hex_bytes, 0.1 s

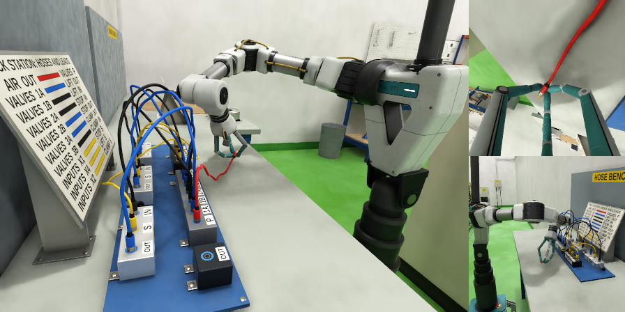R 15 319 883, 24 79 57, -92 0 39, 8, tips 0 -17 199, 6 4 197, -5 4 197. Base. Camera 354, 2 35 94, 100 -6 0

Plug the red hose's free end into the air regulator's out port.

7DD8007CD80785E7FBFFF800800800800800800800800800800800800
